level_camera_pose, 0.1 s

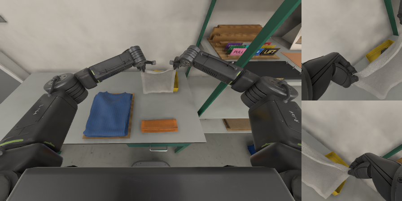R 158 415 543, -6 99 14, 0 -14 99, 2, tips 14 45 103, 17 59 105, 4 61 105, -11 55 102, -23 57 91. L -45 414 541, 5 99 14, 2 14 -99, 0, tips 13 -26 104, 18 -39 104, 3 -39 106, -11 -38 102, -23 -40 91. Base. Head 0 54. Camera 824, 0 82 58, 100 0 0
R539604386494599514500486599002t500500500i500500500m500500500r500500500l500500500 L489603385505599514502514401000t500500500i500500500m500500500r500500500l500500500 B500500500 E500500

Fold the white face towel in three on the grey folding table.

R540610385495599514500486599000t503526483i499482494m500492498r500501500 L489610384505599514502514401000t504468485i497518491m502511494r500499500l499500501
